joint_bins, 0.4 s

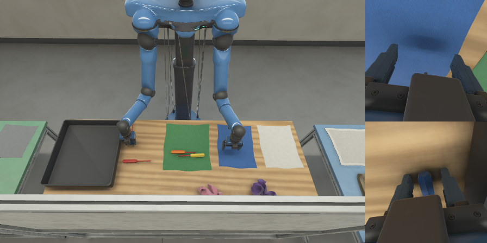R joints 22 10 90 0 -101 -25, 466 -374 16, 0 0 -100, 5 -100 0, 51. L joints 12 16 89 0 -106 -12, 523 312 59, 0 0 -100, 0 -100 0, 94. Torso joints 756. Base. Camera 1092 -19 1278, -54 1 -84, 0 100 1

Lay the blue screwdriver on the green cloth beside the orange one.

128 128 125 129 130 128 137 128 128 128 128 128 128 255 128 128 128 128
